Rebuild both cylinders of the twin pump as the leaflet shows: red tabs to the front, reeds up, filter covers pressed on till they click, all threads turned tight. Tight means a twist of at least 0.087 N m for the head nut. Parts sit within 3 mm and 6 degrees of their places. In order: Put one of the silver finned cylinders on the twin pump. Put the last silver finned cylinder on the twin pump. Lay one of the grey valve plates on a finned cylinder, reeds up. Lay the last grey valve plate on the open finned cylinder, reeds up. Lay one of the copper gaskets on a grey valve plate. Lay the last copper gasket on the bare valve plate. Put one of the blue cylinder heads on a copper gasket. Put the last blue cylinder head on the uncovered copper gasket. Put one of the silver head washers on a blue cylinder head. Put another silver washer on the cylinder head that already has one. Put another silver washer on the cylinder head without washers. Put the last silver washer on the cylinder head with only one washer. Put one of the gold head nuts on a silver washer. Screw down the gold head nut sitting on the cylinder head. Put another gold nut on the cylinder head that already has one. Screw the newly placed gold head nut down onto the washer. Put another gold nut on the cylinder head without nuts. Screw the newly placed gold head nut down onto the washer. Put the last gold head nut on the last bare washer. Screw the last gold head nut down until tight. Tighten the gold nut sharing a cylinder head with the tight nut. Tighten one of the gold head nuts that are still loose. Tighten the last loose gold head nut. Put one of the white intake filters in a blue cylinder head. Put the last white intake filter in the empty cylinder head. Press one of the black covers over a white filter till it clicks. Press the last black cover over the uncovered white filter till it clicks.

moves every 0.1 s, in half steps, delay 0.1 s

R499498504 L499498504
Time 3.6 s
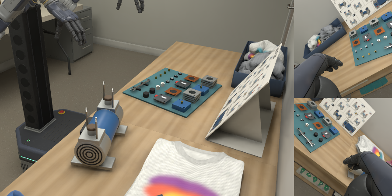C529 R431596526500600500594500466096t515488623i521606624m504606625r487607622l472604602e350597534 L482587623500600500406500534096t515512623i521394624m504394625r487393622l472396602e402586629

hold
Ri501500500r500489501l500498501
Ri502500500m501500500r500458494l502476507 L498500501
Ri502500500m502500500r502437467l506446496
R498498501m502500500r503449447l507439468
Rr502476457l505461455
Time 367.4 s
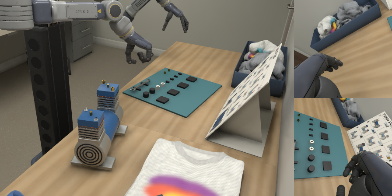C529 R500614515500600500594500533010t518529607i518565608m506544574r490540566l479539560e423556451 L543616645500600500401500516096t515512623i521394624m504394625r487393622l472396602e468620671

R536534590501516498500e619514534
R533534592501516498500e618520546
R533532592501516498500e615526558
R533534592501514498500e608528568
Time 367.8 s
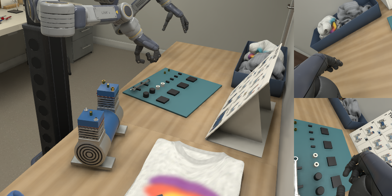C529 R509623538499600500598501520010t518529607i518565608m506544574r490540566l479539560e450561461 L543616645500600500401500516096t515512623i521394624m504394625r487393622l472396602e468619671

R533534592501514498500e601532581
R533534592500516500500e591532586 Le504500501
R533532592500516500500e579530591
R533534592501514498500e569530599
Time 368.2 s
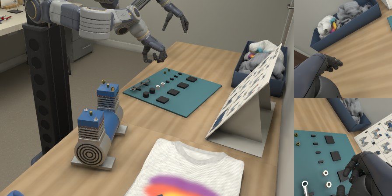C529 R516630556499600500599501511010t518529607i518565608m506544574r490540566l479539560e470567480 L543616645500600500401500516096t515512623i521394624m504394625r487393622l472396602e468620671

R532534591501514498500e557530598
R532534589501514498500e548528606
R532534589501514498500e538528605
R533532587501514498500e528526605
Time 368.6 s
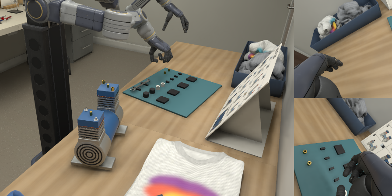C529 R524638576499600500600501500010t518529607i518565608m506544574r490540566l479539560e481573503 L543616645500600500401500516096t515512623i521394624m504394625r487393622l472396602e468620671

R529532578501514498500e517526598
R520532555501510498500e508520570
R510526532
R503512511
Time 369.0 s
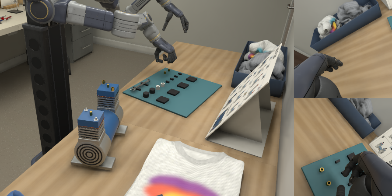C529 R530645591500600499600500491010t518529607i518565608m506544574r490540566l479539560e483578519 L543616645500600500401500516096t515512623i521394624m504394625r487393622l472396602e468620671

hold
hold
R498498499500502500500
hold
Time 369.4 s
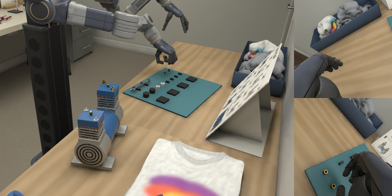C529 R530646592500600500600500491010t518529607i518565608m506544574r490540566l479539560e483578519 L543616645500600500401500516096t515512623i521394624m504394625r487393622l472396602e468620671

hold
R496516499
R497534497
R497542497
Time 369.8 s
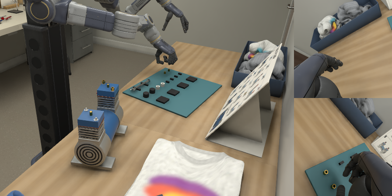C529 R530650592500600500600500490010t518529607i518565608m506544574r490540566l479539560e483580520 L543616645500600500401500516096t515512623i521394624m504394625r487393622l472396602e468620671

R499542498
R498538499502498501500
R496530499e497512503
R496516499501500498500
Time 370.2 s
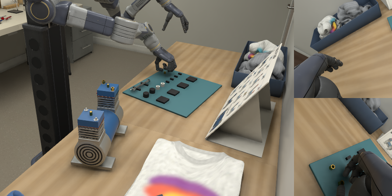C529 R530658592499600500600501491010t518529607i518565608m506544574r490540566l479539560e482585521 L543616645500600500401500516096t515512623i521394624m504394625r487393622l472396602e468620671

hold
hold
hold
Rt500505500i500496501
R498500499
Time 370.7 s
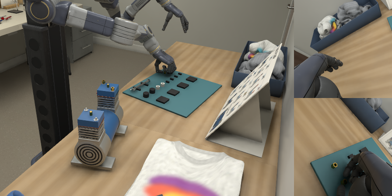C529 R530659592500600500600500491010t518530606i518564607m506544574r490540566l479539560e482585521 L543616645500600500401500516096t515512623i521394624m504394625r487393622l472396602e468620671

Ri500495500
R496500499i501495500
Rt500501500i501495500
R496498499t500501500i501495500
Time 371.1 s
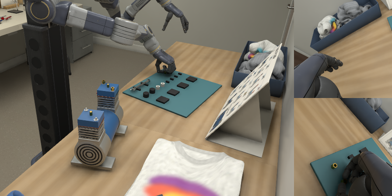C529 R530659592500600500600500491002t518535606i519558608m506544574r490540566l479539560e482585521 L543616645500600500401500516096t515512623i521394624m504394625r487393622l472396602e468620671

Rt500498500i499500500
R496500499t500501498i500499498m500500499r500500499l500500499
Rt500504497i500497498m500500497r500500497l500500497
Rl501500497
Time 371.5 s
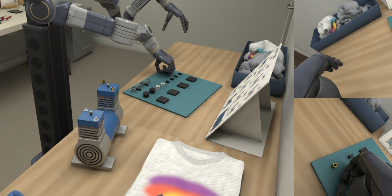C529 R530659592500600500600500491002t518534606i519557607m506544574r490540565l479539559e482585521 L543616645500600500401500516096t515512623i521394624m504394625r487393622l472396602e468620671

R498500499t501505499i501496499m500500497r500500497
Ri501495499m500500497r500500497l501501497
Rm500500497
Rt500505498m500500497r500500497
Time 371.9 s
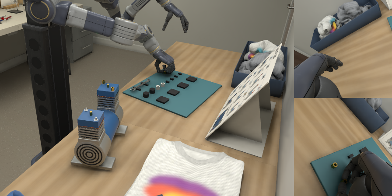C529 R530659592500600500600500491000t518535606i519556607m506544569r491540561l479540555e482585521 L543616645500600500401500516096t515512623i521394624m504394625r487393622l472396602e468620671

Rm500500497r500500497l500500498
hold
R496500499i501495498m500500497r499501498l500500498
hold
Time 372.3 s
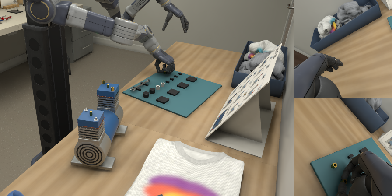C529 R530659592500600500600500491000t517535606i519556608m506544566r491540558l479540553e482585521 L543616645500600500401500516096t515512623i521394624m504394625r487393622l472396602e468620671

R498500499
Rt501505498i500495497m500501498r500501499l500501499
hold
R498496499
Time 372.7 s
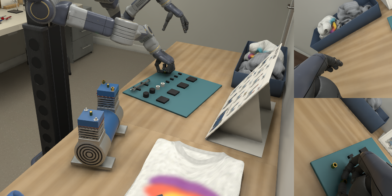C529 R530659592500600500600500491000t518535606i519556608m506544563r490541557l479541552e482585521 L543616645500600500401500516096t515512623i521394624m504394625r487393622l472396602e468620671

R498490499r500501499l500501499
R498484499
R496482499
R496478499
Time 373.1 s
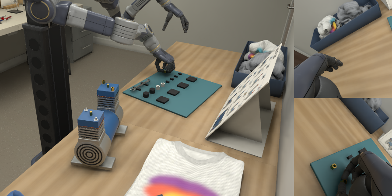C529 R530656592500600500600500491000t518535606i519556608m506545563r490542556l478542551e482584520 L543616645500600500401500516096t515512623i521394624m504394625r487393622l472396602e468620671

R498472499
R501474498
R499486498
hold
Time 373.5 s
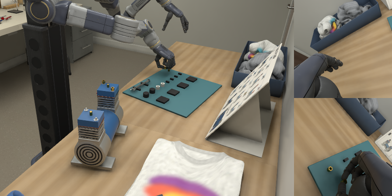C529 R530652592500600500600500491000t518535606i519556608m506545563r490542556l478542551e483582520 L543616645500600500401500516096t515512623i521394624m504394625r487393622l472396602e468620671

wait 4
R497500497
hold
hold
hold
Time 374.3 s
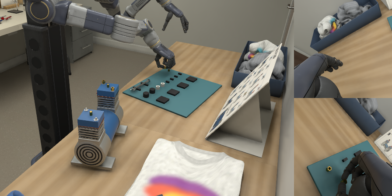C529 R530652591500600500600500491000t518535606i519556608m506545563r490542556l478542551e483582519 L543616645500600500401500516096t515512623i521394624m504394625r487393622l472396602e468620671

R488484476500496500500e501486473
R478470451500494500500e497478441
R468464425500492500500e488478412
R460464409500488500500e478476397
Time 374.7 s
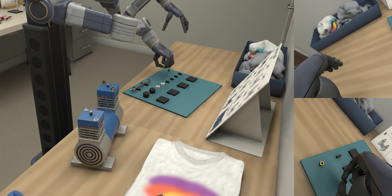C529 R525646579500600500600500496000t518535606i519556608m506545563r490542556l478542551e482578508 L543616645500600500401500516096t515512623i521394624m504394625r487393622l472396602e468620671

R458464402500486500500e467470390
R458464402499488502500e458468394
R457464404499488502500e448468399
R457464404499486502500e436468400
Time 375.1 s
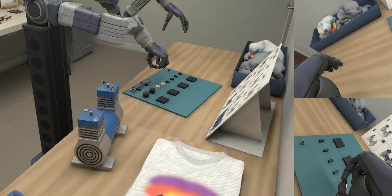C529 R517639561500600501600500504000t518535606i519556608m506545563r490542556l478542551e472572484 L543616645500600500401500516096t515512623i521394624m504394625r487393622l472396602e468620671

R458464402500486500500e423462401
R458464402500488500500e412462410
R457464404499488502500e404458418
R457464404499488502500e393452428
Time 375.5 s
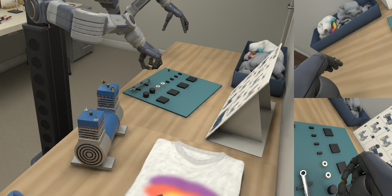C529 R508631539500600501599500514000t518535606i519556608m506545563r490542556l478542551e453563463 L543616645500600500401500516096t515512623i521394624m504394625r487393622l472396602e467619671

R458464402500488500500
R457466404500488500500
R457464404500488500500e369466465
R458464402499486502500e364486474
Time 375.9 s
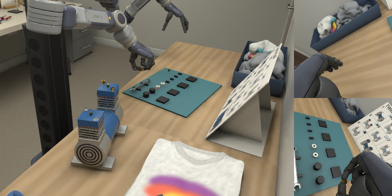C529 R499624518500600501597499523000t518535606i519556608m506545563r490542556l478542551e425554452 L543616645500600500401500516096t515512623i521394624m504394625r487393622l472396602e467620671

R458464402499486502500
R460464402500488500500
R459466404500488500500
R457466404499486502500
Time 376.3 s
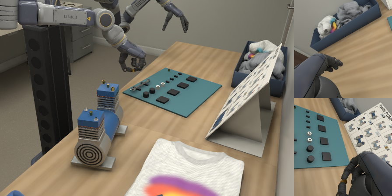C529 R491616497500600500595499532000t518535606i519556608m506545563r490542556l478542551e397554451 L543616645500600500401500516096t515512623i521394624m504394625r487393622l472396602e468620671

R457468404499486502500e420528514
R457472404499486502500e438528515
R458478402500486500500e453532514
R456482399500486500500e463526513
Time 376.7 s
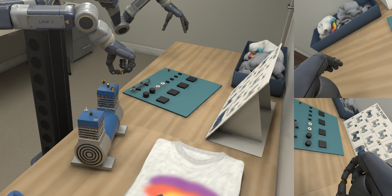C529 R482610475500600501591499541000t518535606i519556608m506545563r490542556l478542551e382561455 L543616645500600500401500516096t515512623i521394624m504394625r487393622l472396602e467619671

R456488399498486501500e473526509
R456496399498486501500e486522505 Le501498498
R456504399499486502500e496518501
R456508399499486502500e502516499
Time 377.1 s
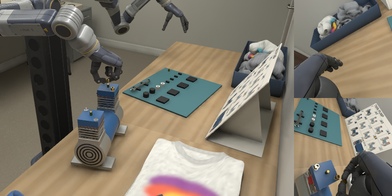C529 R472609453500600500586500551000t518535606i519556608m506545563r490542556l478542551e378567456 L543616645500600500401500516096t515512623i521394624m504394625r487393622l472396602e468620671

R458510402500488500500e512514495
R461512407500488500500e519508493
R468516427498490501500
R477520453498494501500
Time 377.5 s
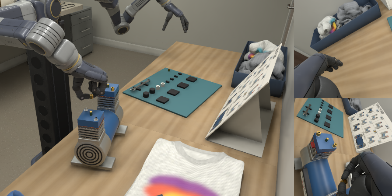C529 R464612433500600501582499558000t518535606i519556608m506545563r490542556l478542551e380569455 L543616644500600500401500516096t515512623i521394624m504394625r487393622l472396602e467619671

R489512478
R497502495
hold
hold
